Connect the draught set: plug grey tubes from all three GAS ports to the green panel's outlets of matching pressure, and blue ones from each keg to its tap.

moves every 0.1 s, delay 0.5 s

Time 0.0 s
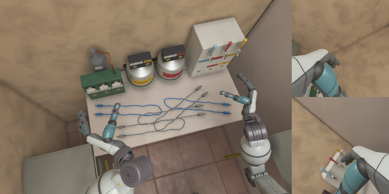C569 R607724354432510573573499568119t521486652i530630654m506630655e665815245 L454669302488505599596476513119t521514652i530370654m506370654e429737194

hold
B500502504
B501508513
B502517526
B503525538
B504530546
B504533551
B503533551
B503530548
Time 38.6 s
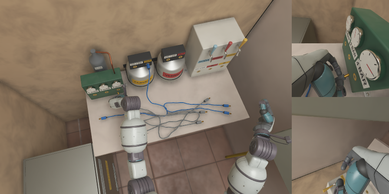C569 R641722334490475596563573526017t524532633i525585636m509554593e602788190 L454795366509578562589466530004t525460634i529430636m509444578e491771230

L500498503481508505500
L499497502485506503500t501487494i500514491e496479521
L500499501492503502500
hold
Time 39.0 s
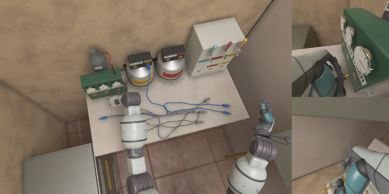C569 R641722334490475596563573526017t524532633i525585636m509554593e602788190 L454794366509587549592474529003t525460634i530430636m509444578e490768234

Lt502485493i502516490
Lt501488495i502513492
Lt501489495i502511493
Li502512493
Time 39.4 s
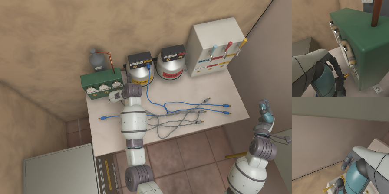C569 R642722334490475596563573526017t524532633i525585636m509554593e602788190 L453794366507596527596486525003t525460634i529430636m509444578e489759244

hold
L499500501
L499499506500502499500i502511493
L498498510501502499500
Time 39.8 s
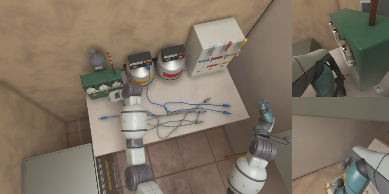C569 R641722334490475596563573526017t524532633i525585636m509554593e602788190 L454794366506596527596487525004t525460634i528430636m509444578e488758245

L497500509
L497503506t501487494i503513492
L498502504t501485493i503515491
L499498504502500500500t501482492i504517489
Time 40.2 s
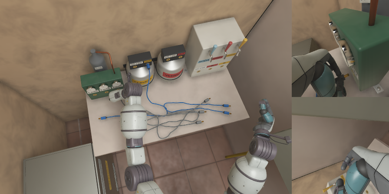C569 R641722334490475596563573526017t524532633i525585636m509554593e602788190 L453794367506596527596487524004t525460634i527430636m509444578e488758245

L499496504503500500500t501484493i503515490
L499497504503500500500t500489495i502512493m500500499
hold
Lt501486493i503514491
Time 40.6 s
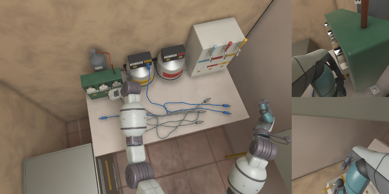C569 R641722334490475596563573526017t524532633i525585636m509554593e602788190 L452795370508596527596486523004t525460634i528430636m509444578e489756247

Lt502484492i503516489m500500501
Lt503481491i504518488
Lt503479489i504521485
L500497503501500500500t504477488i502523484
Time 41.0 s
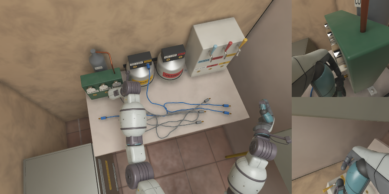C569 R641722334490475596563573526017t524532633i525585636m509554593e602788190 L452794372508595531596485523004t524460634i527430636m509444578e489756247

L499498504501499500500i504522484
L499498506
L498498509501499500500
L498498510501498500500
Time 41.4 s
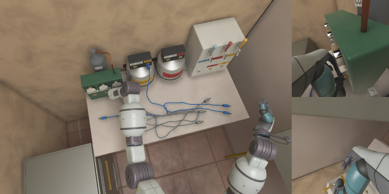C569 R641722334489475596563573526017t524532633i525585636m509554593e602788190 L452794372508595531596485523004t523460634i529430636m509444578e489756247

L498498509
L498498509500499500500
hold
Lt506477487i505522485
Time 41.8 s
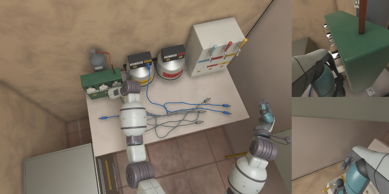C569 R642722334490475596563573526017t524532633i525585636m509554593e602788190 L452794373508595531596484523003t523460634i527430636m509444579e490755248

L498499506
hold
hold
L500500501501501500500t503485493i503514491
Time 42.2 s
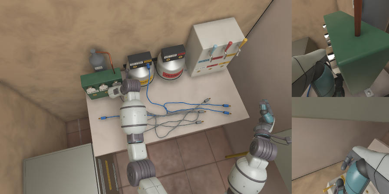C569 R642721333490475596563573526017t524532633i525585636m509554593e602788190 L452794374507595532596484525003t522460634i527429636m509444579e491754251

L500501497501502500500t501497499i501503499
L501501495t500501500i500499500
L501501495500501500500
L501501496505500501500t499502500i500499500
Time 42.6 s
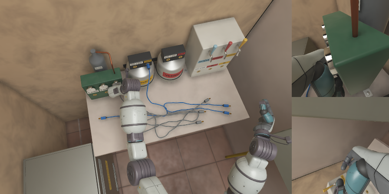C569 R641721334490475596563573526017t524532633i525585636m509554593e602788190 L452794375507595532596484525003t521460634i527429637m509444579e491753251

L501501497510499502500i500499500
L501502498513498503500t499505500i499496500
L501501499514498503500t500508500i498489499m500501506
L502501499514498503500t501511501i498488499m500502509
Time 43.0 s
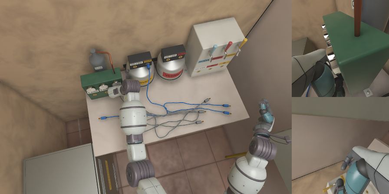C569 R641722334490475596563573526017t524532633i525585636m509554593e602788190 L452794375508594533596484523004t522460634i527428637m509444579e490755249

L502501499513498503500t502506500i499492499m500502509
L501501499508499502500t502501499m500501508
Lt501497499
Lm500500504
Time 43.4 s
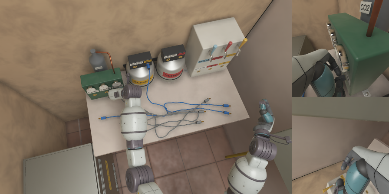C569 R641722334489475596563573526017t524532633i525585636m509554593e602788190 L452794374504589545596484522009t522464634i527426637m509444579e489760243

L500500501t500498500
L500499499e496499498
L501490490e492501491
L502481479e489505482
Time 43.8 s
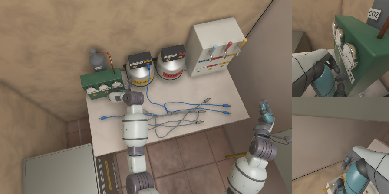C569 R641722334489475596563573526017t524532633i525585636m509554593e602788190 L452794374500582557596484522020t524471633i525416636m509446590e489766236

L507474468501504500500e484510470
L513474461501508500500e481512461
L527479462501511500500e485513460
L540485470502512500500e492513466
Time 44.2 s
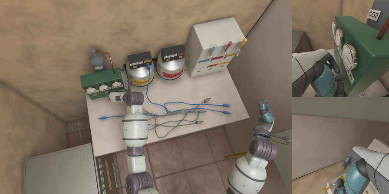C569 R641722334490475596563573526017t524532633i525585636m509554593e602788190 L452793374500582557596484522018t524468633i525416636m509446593e489766235

L549491476502513501500e497513471
L552493479502515501500e499512474
L553492481502516500500e499509477
L553494482502516500500e499507479
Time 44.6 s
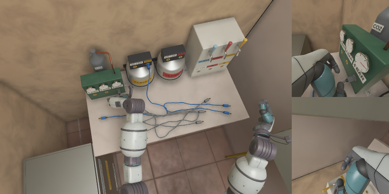C569 R641722334489475596563573526017t524532633i525585636m509554593e602788190 L456783361504581558598485515017t524468633i525416636m509446593e482770224

L554495484502516500500e500506482
L555496487502517500500e501506485
L556498491502518500500e502505489
L556500494503518500500e502505492
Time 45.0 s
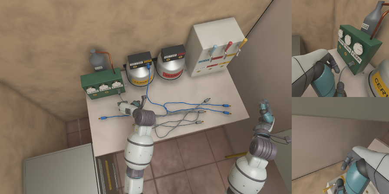C569 R642722334489475596563573526017t524532633i525585636m509554593e602788190 L476779351513579559599486496017t524468633i525416636m509446593e480775212

L556499498503518500500e503503497
L556502501503518500500e505503501
L556502505503518500500e507502505
L556506508503518500500e508502508
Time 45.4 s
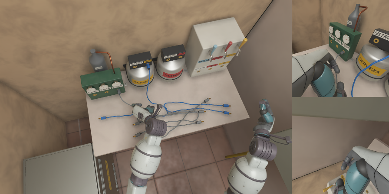C569 R641722334490475596563573526017t524532633i525585636m509554593e602788190 L498777344526578557596488474017t524468633i525416636m509446593e480777204

L556506511503517500500e510502512
L555508513503517500500e511501515
L554508516503517500500e512501518
L553509518503517500500e514500520
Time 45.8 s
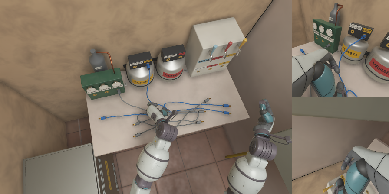C569 R641721334490475596563573526017t524532633i525585636m509554593e602788190 L522777343538576553586490451017t524468633i525416636m509446593e482779203

L553511519503516500500e516500522
L553511520503516500500
L553513519503515500500
L552515519503514500500
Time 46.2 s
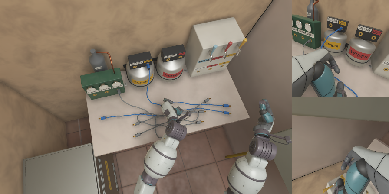C569 R641722334490475596563573526017t524532633i525585636m509554593e602788190 L545780347549575545573493432017t524468633i525416636m509446593e486780208

L549518518502513500500
L544521516502512500500e518497520
L531522512502509500500e512497513
L519521507502506500500e507499506
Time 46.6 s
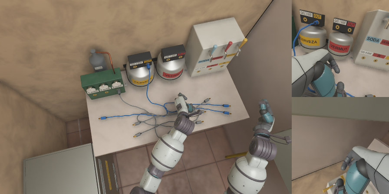C569 R641722334490475596563573526017t524532633i525585636m509554593e602788190 L566784354557574535555496417017t524468633i525416636m509446593e492780217

L508514503501503500500
hold
hold
hold
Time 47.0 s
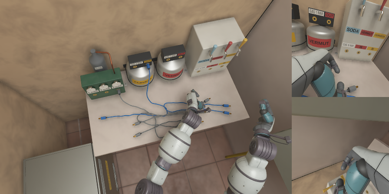C569 R642722334490475596563573526017t524532633i525585636m509554593e602788190 L586792360562574526540499408017t524468633i525416636m509446593e501779225

L511511503500497500500t500499500i500502500
L521521507500494500500i500502499
L527529508500493500500t501495499i501506498m500500498
L524529508500493500500t500498500i500501500m500500501
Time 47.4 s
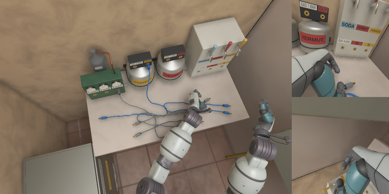C569 R641722334490475596563573526017t524532633i525585636m509554593e602788190 L589796362563573525536500407017t524468633i525416636m509446593e503779227

L516526505t501497499i501504499m500500499
L508520502t500501501i500498501m500500501
L501511501
hold
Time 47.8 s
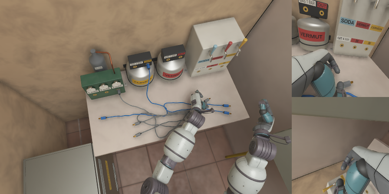C569 R641722334490475596563573526017t524532633i525585636m509554593e602788190 L594802363562573528541500409016t524467633i526417635m509446593e509781227

hold
Lm500499501
Lt497503502
Lt498499501i500503500
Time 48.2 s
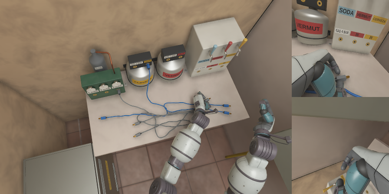C569 R641721334490475596563573526017t524532633i525585636m509554593e602788190 L599810365561573531545500411012t525464632i526420635m509446592e519785226

Lt498497501i500505500m500500501
hold
Lt498502501i501505500
Li501505500
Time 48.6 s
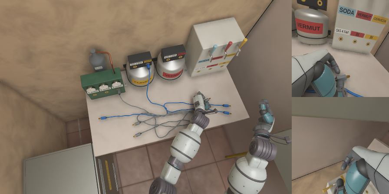C569 R641722334490475596563573526017t524532633i525585636m509554593e602788190 L599811365561573530545499411012t526464632i526418635m509446592e519785226

Li501505500
Li500505500
Li500505500
Lt498501501i500501500
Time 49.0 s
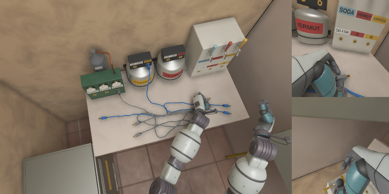C569 R641722334490475596563573526017t524532633i525585636m509554593e602788190 L599811365561573530545499411009t526463632i526423635m509446593e519785226

Lt498497500i500503498m500500499
L502500501501499500500t498496500m500500497
L502490501500497499500i501504498m500501496e502501500
L501481501498493496500t499495499i501505498m500500496
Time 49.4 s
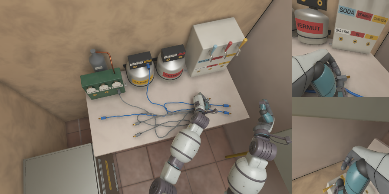C569 R641722334490475596563573526017t524532633i525585636m509554593e602788190 L599811365561573530545499411007t526464632i527428636m509446593e519785226

L500475500496489493500t500494498i501506498m500500496
L500481499496489493500t501493498i501507498m500500496
L501490499498493496500t501492497i501507497m500500496
Lt501491497i501508496m500500496
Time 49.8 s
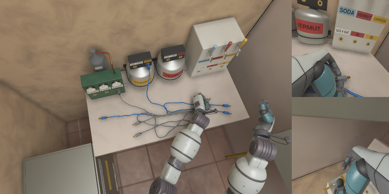C569 R641722334490475596563573526017t524532633i525585636m509554593e602788190 L599810365561573531546499411006t525463633i527429635m509446591e520785226

L500501500t501493498i501506498m500500496
Lm500500496
Lt501494498
Lm500499498
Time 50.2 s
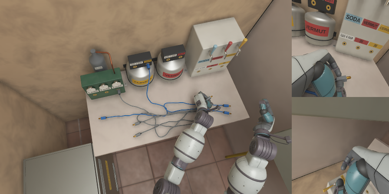C569 R641721334490475596563573526017t524532633i525585636m509554593e602788191 L599802366563569536557491418005t524463633i527430636m509446586e525786225

L501501499
L500502499
hold
hold
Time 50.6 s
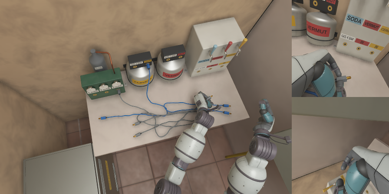C569 R641722334490475596563573526017t524532633i525585636m509554593e602788191 L599801366562569536558491419005t524463634i527431636m509446581e526787225

hold
L500493499497494496500t501492497i501506496e504499502
L500486499494487492500t501489495i502509494e502496507
L500482502494484490500t502486494i503512493e498492514
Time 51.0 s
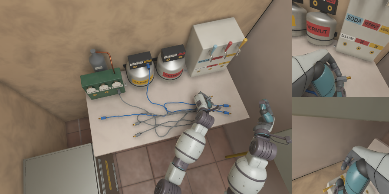C569 R641722334490475596563573526017t524532633i525585636m509554593e602788190 L600802365562569536558491419005t524463634i527431636m509445580e526787225

L498486506494484491500t502484492i503514491e501492516
L497489511493484490500t502483492i502515491e503490519
L498492513493484490500t503482492i502516491e506490519
L497495515493484490500t503482492e504488520
L497499514493484491500t504482492i499517490m500500501e506489519
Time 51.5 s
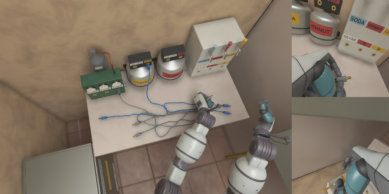C569 R641721334490475596563573526017t524532633i525585636m509554593e602788190 L600799365563567539563484424005t524463634i527431636m509445580e527786226

L496498515494484491500t505481491i504518488e503487521
L496499515494484491500i504519488e500484522
L495500515493484490500t505480490i504519487e501484522
L496499516493485490500t505479490e511488518
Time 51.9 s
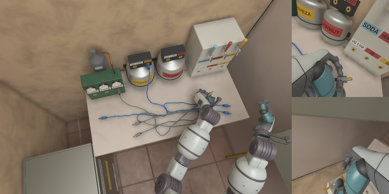C569 R641721334490475596563573526017t524532633i525585636m509554593e602788190 L598793369562562548575468443004t523462634i532431636m509445580e527783232

L497501515493485490500i503520486e521492513
L498501516494484491500t505478489e525493512
L498500516494484491500i504521486
L497503516493484491500
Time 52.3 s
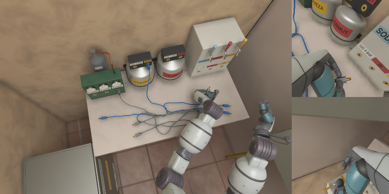C569 R641722334490475596563573526017t524532633i525585636m509554593e602788190 L597793376559558557581453464004t522462634i527431637m509445581e529778241

L496502518494484490500t506477488i504522484m500500499
L496501519494484490500
L495504520493484491500t507478488i505521485
L495503522494485492500t507476487i505523483
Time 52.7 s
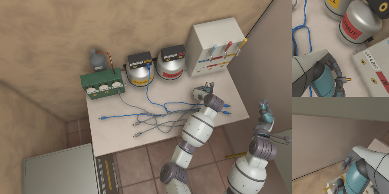C569 R641721334490475596563573526017t524532633i525585636m509554593e602788190 L595792383554555564578439487004t522461634i529431637m509445581e535773247

L496503523497490495500t507475487m500499499
L495504520
L496503512
L498500505500500500500
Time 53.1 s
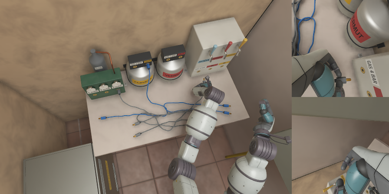C569 R641722334490475596563573526017t524532633i525585636m509554593e602788190 L594794390547554570569428509004t521461634i527431637m509445580e545769252

Lt507477488i504522484
Lt507481491i504519487m500500498
Lt506485493i502515490m500499497
Lt506487495i502513492m500500498
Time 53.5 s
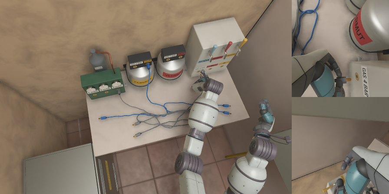C569 R642722334490475596563573526017t524532633i525585636m509554593e602788190 L592795399541554573560424523004t522461634i528431637m509444579e552762259

Lm500501500
L499500501t502488495i497513491
hold
Li503512492m500500501
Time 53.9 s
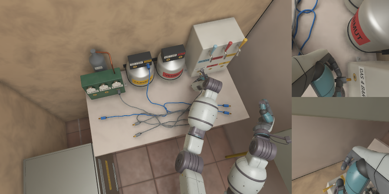C569 R641722334490475596563573526017t524532633i525585636m509554593e602788190 L591795400541554573560423523004t522461634i527431637m509444578e552761260

hold
hold
hold
hold
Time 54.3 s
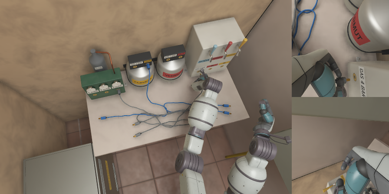C569 R641722334490475596563573526017t524532633i525585636m509554593e602788190 L591796400541554573560424523004t526462635i527431637m509444577e552761260

hold
L496496502503496501500e496501500
L492493505506493502500
L493496506505494502500
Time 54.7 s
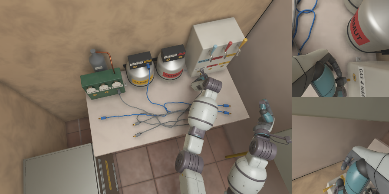C569 R641722334490475596563573526017t524532633i525585636m509554593e602788190 L591795401541554573560424523004t526462635i529431637m509444578e552761260

L498502506
L500502505
L499500504
L497498505500500499500t502485492i501514491m500500501
L497499505
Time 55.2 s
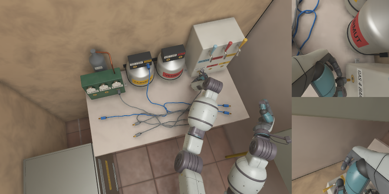C569 R641722334490475596563573526017t524532633i525585636m509554593e602788190 L589794402537552577560424523004t526462635i529431637m509444578e551761260

hold
L499500503t503482491i502516490
Lt503480490i502518488
Lt504477488i504520486
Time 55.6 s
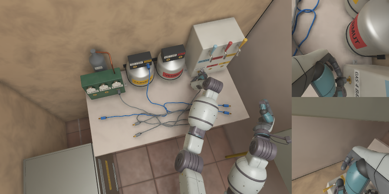C569 R642722334490475596563573526017t524532633i525585636m509554593e602788190 L588794404535550579560424522004t525462635i529431637m509444578e552760261

Lt505475486i505522485
L500501503t505474486i505522484
L499501506500499499500
L498501509
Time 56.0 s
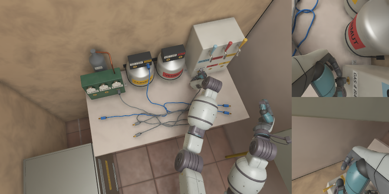C569 R641722334490475596563573526017t524532633i525585636m509554593e602788190 L588793404535550579560423522004t525462635i528431637m509444579e551759261

L498501510499499499500
L498501510498499499500
L498501511
L498501511
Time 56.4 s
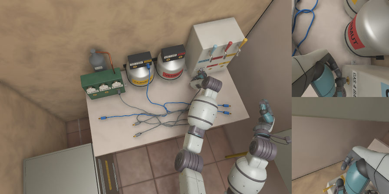C569 R641722334490475596563573526017t524532633i525585636m509554593e602788190 L588793405535550579560423522004t524462635i527431636m509444579e551759261

hold
hold
hold
hold
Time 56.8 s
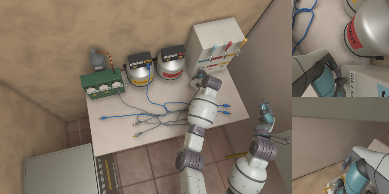C569 R641721333490475596563573526017t524532633i525585636m509554593e602788190 L587793407535550579558422524004t524462635i527431636m509444579e552757263

L501502499t504478489i504518489
L503503496501501501500t502491496i502507496
L503503494t499500500i500499500
L502502494501501500500t499501500
